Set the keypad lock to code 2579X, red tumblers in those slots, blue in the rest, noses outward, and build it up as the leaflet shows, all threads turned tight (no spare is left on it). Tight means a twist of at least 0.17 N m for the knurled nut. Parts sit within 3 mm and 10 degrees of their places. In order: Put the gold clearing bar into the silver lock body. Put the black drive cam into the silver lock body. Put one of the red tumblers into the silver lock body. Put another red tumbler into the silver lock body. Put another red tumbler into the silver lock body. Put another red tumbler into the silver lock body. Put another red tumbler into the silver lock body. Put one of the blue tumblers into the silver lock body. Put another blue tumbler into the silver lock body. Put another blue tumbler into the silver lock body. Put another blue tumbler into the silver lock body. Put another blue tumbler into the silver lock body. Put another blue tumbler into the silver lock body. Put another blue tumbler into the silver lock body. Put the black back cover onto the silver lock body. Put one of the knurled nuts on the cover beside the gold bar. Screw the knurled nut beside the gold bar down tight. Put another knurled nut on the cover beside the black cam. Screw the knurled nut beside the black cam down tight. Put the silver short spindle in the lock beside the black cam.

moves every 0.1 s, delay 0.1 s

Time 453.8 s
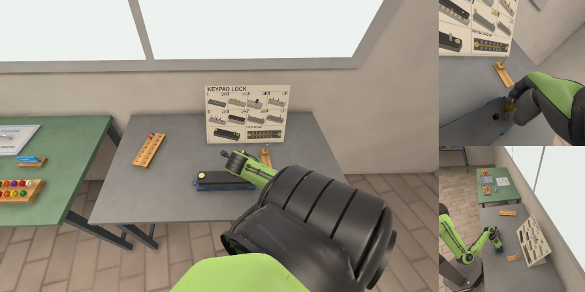C552 R536682351500600500586500551017t513530624i524563625m506562624r490543556e571624292 E454552

R501498502501504500500t501498500i500502500m500501500
R501498502498478500500t502497500i500504500m500503500
R502498501497461500500t502496500i500505500m500504500
R501499500498454500500t502495500i500504500m500506500r500498505
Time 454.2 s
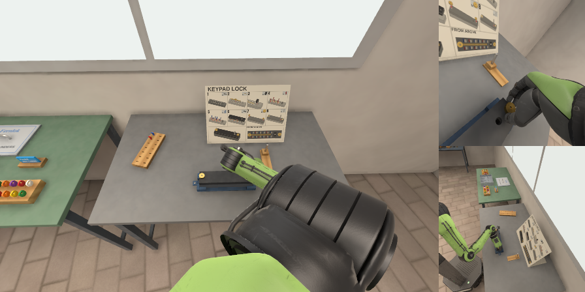C552 R536681351500600502590499544022t512527625i524566625m507563625r490543555e570625292 E454552

R500499500500452500500t502496499i500503500r500499505
R499500500501452500500t501498500m500503500r500499505
R499500499501454500500t501500500r500499505
R499500499501457501500r500499505
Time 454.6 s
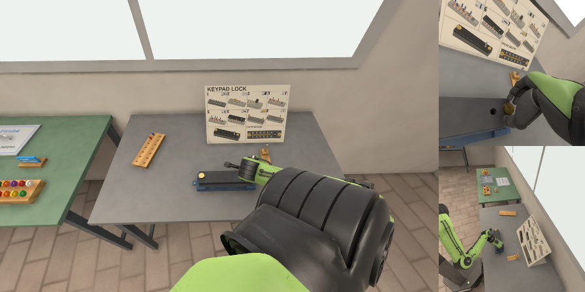C552 R536681352501600501542499591032t515523624i524570625m507569625r490541561e586612291 E454552

R500500500500459502500
R500500500499459501500t500504500i500496500m500497500r500500502
R499500500498459500500t500505500m500496500
R498500500499458500500i500495500m500496500
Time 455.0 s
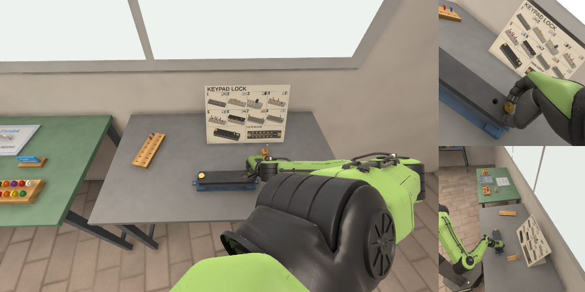C552 R536681351500600501481499598030t515524624i524569625m507569625r490540566e597592300 E454552

R498501500501458500500t500504500i500495500m500496500e498475521
R499501499504459499500t500504500m500496500
R499502498507464498500t500504499i499499499m499499499
R499501498508473497500t501509497i499495498m499497498r500500497
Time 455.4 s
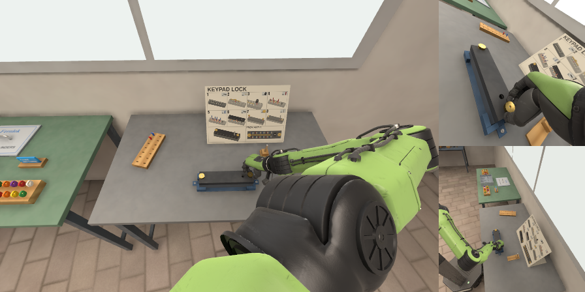C552 R536682351501600503428498570020t515529624i524564626m507564625r490540566e597580309 E454552

R499501499502495500500t501513496i499494498m500496498
R500500501495516502500t500509497i499495499r500500497
R500500502492530503500t500510497i499495499m500496499r500500497
R500499502494537503500t501509498
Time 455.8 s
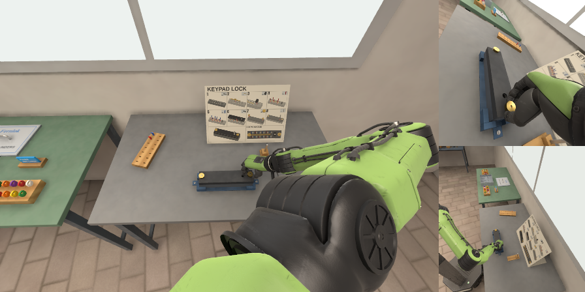C552 R535682351501600506420497561017t515531623i524563625m506563624r490540563e596580309 E454552

R500499501497539502500r500500497
R501499500499539501500t501511497r500501497
R501500500501538500500t501510498i499496499m500498500
R500500501501538500500r500501498
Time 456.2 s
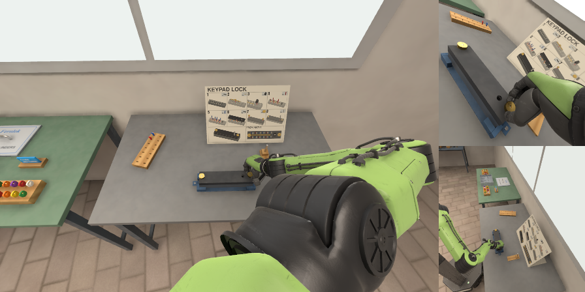C552 R536682351499600500464499593017t515531624i524563625m506562624r490541559e597588302 E454552

R500500501501537499500t501510497m500498499r500501498
R500500501500537499500
R500501501499538499500t502514496i499493498m500495498r500501499
R501500501499539499500m500495499r500501499
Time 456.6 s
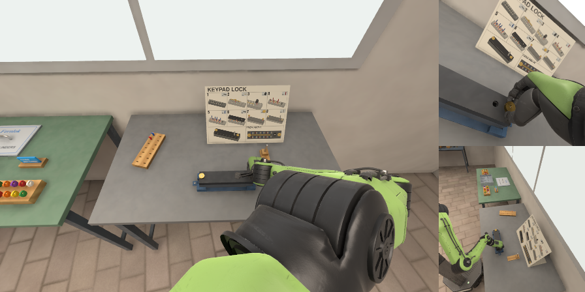C552 R536682351499600501517499598017t514530624i524563625m506562624r490542557e592605293 E454552

R501500501499540499500t502515496i499493498
R501500501499540499500
R501500501500541499500t503514496i499494499
R501500500502540499500t502510498i499496499m500497499
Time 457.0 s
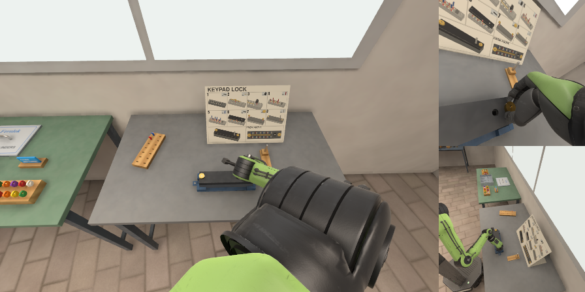C552 R536682351499600500568501573016t514531624i524562625m506561624r490543556e578620290 E454552

R501500500503536499500t501503500i500499500m500499500
R501500500504530498500t500499500i500501500m500501500
R501500500502518499500t500498500i500502500m500502500
Rt501497500i500504500m500503500
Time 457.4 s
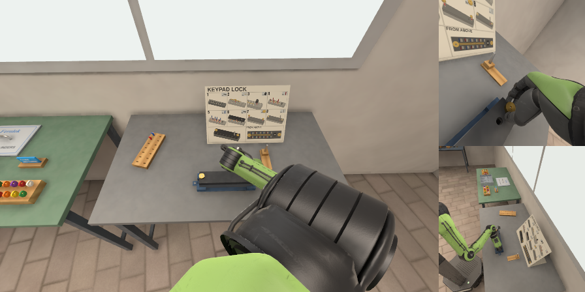C552 R535682351501600503596498529018t513529625i525563625m506562625r490543556e566627293 E454552

Rt501496500i500504500m500504500
R501500500500500500500t502494500i500505500m500506500r500498504
Ri499504500r500499505
Rt502496500r500499505
